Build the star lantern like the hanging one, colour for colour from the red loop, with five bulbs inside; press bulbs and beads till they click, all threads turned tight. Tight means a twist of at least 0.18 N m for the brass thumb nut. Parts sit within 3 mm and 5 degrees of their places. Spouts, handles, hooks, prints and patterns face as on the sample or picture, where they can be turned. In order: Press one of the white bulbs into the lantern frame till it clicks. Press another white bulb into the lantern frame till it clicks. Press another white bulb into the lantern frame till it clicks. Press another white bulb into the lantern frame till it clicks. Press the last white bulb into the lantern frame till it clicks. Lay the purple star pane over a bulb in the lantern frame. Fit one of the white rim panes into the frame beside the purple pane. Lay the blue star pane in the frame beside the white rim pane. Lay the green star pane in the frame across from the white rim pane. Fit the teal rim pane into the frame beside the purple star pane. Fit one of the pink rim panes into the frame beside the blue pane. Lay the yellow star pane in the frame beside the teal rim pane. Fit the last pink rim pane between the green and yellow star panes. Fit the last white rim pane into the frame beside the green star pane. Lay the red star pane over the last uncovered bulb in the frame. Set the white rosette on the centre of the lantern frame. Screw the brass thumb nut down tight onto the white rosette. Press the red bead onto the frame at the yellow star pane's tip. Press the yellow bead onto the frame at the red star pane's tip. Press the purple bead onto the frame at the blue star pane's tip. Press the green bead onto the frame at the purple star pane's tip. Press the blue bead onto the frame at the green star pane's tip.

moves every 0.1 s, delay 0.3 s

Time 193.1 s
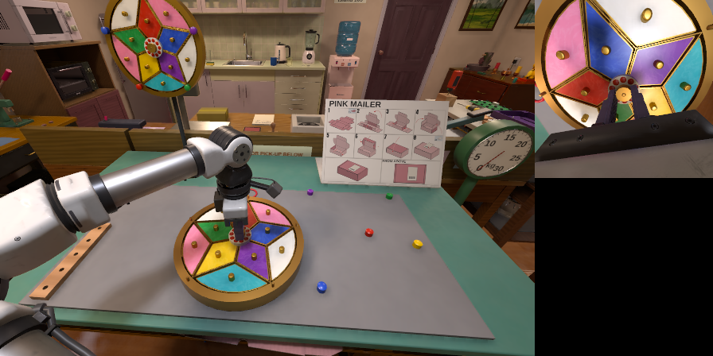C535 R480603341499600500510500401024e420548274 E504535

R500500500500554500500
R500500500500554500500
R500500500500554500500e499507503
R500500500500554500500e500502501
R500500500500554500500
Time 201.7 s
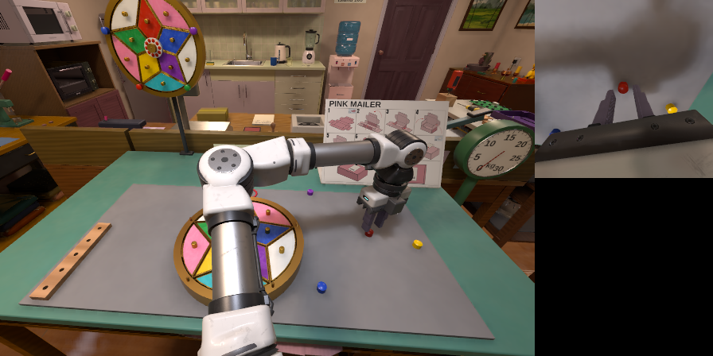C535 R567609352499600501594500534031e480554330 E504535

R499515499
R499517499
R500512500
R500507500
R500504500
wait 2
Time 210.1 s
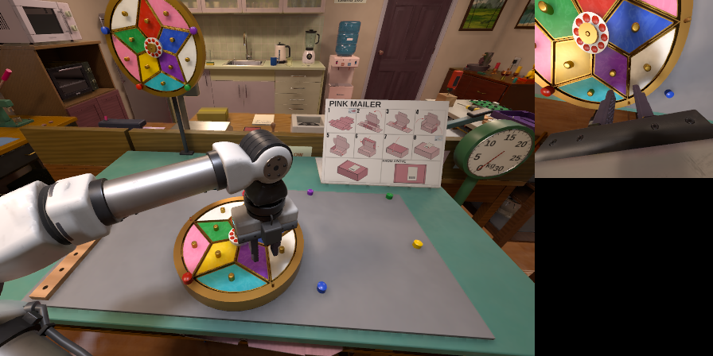C535 R499597322499600500594501534031e421546276 E504535

R558499513e546502551
R558500513e549500545
R558500513e552506543
R558500512e554508539
R558501513
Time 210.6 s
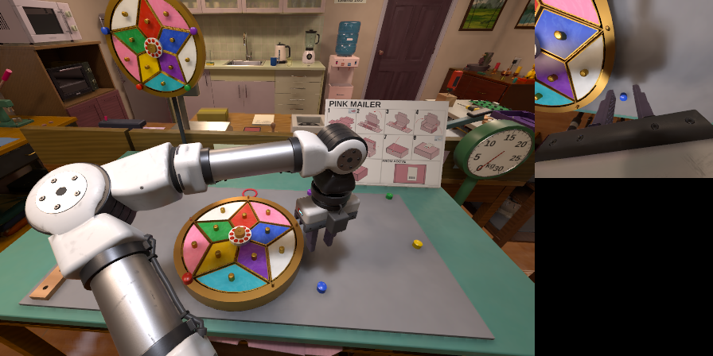C535 R529597328499600500594501534031e441547306 E504535

R558501513
R558500512
R558500513
R558501513
R557505513
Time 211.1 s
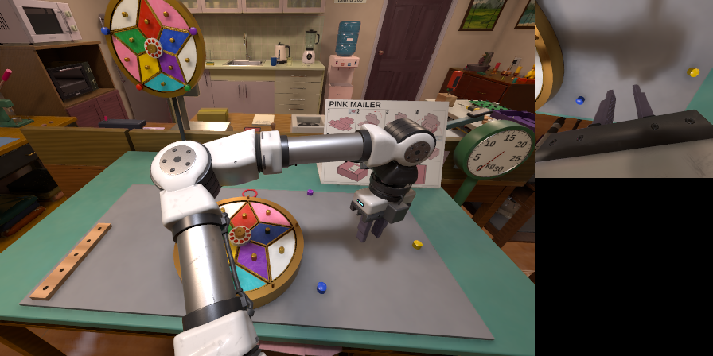C535 R558597334499600500594501535031e469548324 E504535

R554511512
R544519511
R530525507
R515525505
R506520502
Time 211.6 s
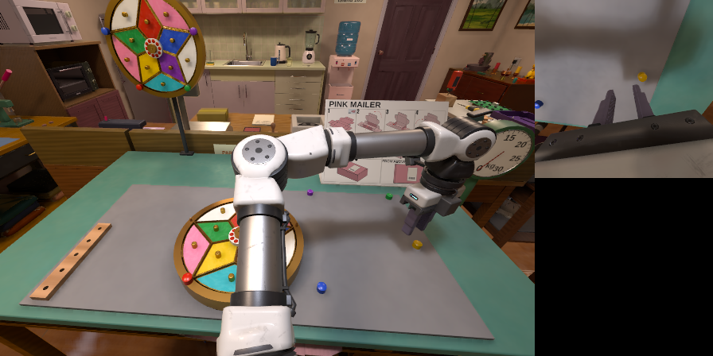C534 R587599340499600500594500535031e497550330 E504535

R501512501
hold
hold
R500500500
hold
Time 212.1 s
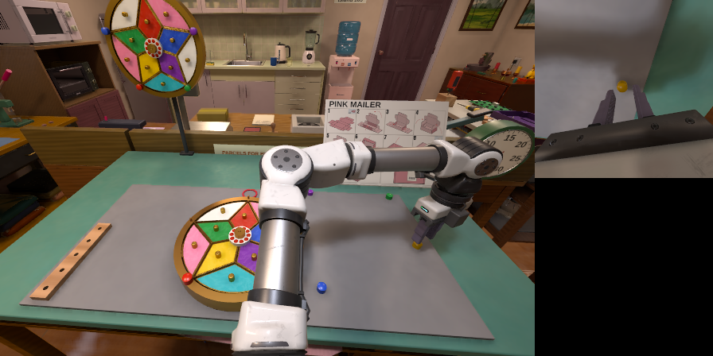C535 R596609342500600501594500534031e505555332 E504535

hold
R499508500
R498515500
R498517500
R499512500
R499507499
R500504500
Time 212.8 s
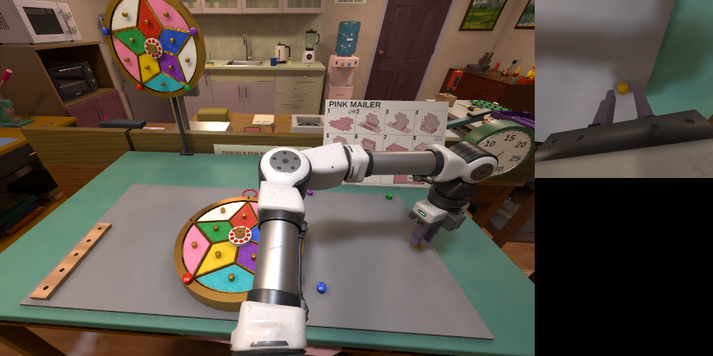C534 R595612342500600501594500534031e505556332 E504535

R500501500
hold
R500500500500500500469
R500500500
hold
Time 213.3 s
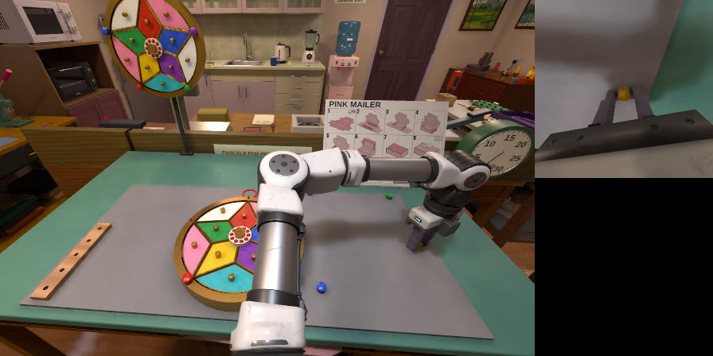C535 R595616342500600501594500534031e504558333 E504535

hold
hold
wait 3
R500492500
R499483500
R495467502
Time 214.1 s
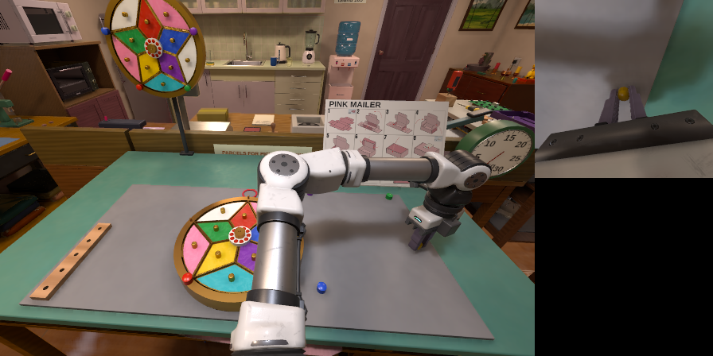C535 R595616342500600501594500534018e504558333 E504535

R488456504
R475454509
R461462513
R450476516
R445488518
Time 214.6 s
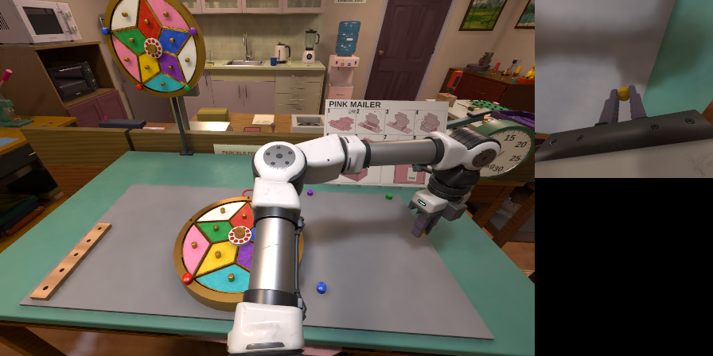C535 R592602343500600501594499534018e503553331 E504535

R443496518
R442499519
R442500519
R442500519
R442500518
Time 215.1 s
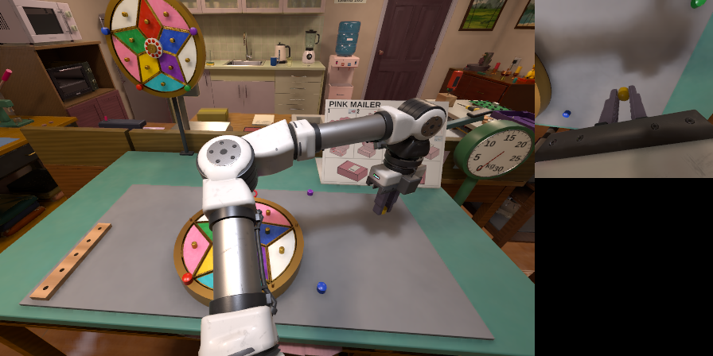C535 R566593351500600501594500534018e481548328 E504535

R442500518
R443500519
R443500519
R442500519
R442500519
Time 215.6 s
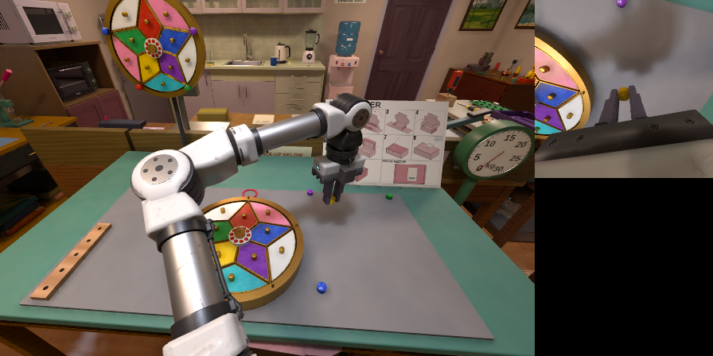C534 R536593361500600500594500534018e459551321 E504535

R442500519
R443500519
R444500518
R446501517
R453504515
